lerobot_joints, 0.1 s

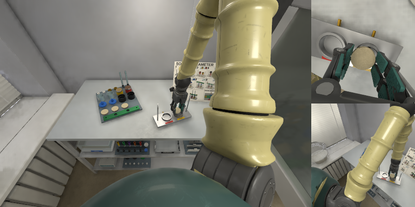R joints 148 27 -29 128 -22 -13 0, 463 -523 78, 0 1 -100, -30 -95 -1, 49. Torso joints 705. Head -39 45. Camera 113 -52 705, 55 -44 -71, -63 -78 0
{"j1.pos": 148.4, "j2.pos": 27.5, "j3.pos": -28.8, "j4.pos": 128.1, "j5.pos": -22.0, "j6.pos": -12.5, "j7.pos": 0.3, "grip.pos": 44, "t1.pos": 705.0, "pan.pos": -38.8, "tilt.pos": 45.4}

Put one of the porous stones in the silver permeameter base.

{"j1.pos": 148.0, "j2.pos": 27.7, "j3.pos": -29.2, "j4.pos": 128.2, "j5.pos": -22.2, "j6.pos": -12.0, "j7.pos": 0.1, "grip.pos": 35, "t1.pos": 705.1, "pan.pos": -38.7, "tilt.pos": 45.3}
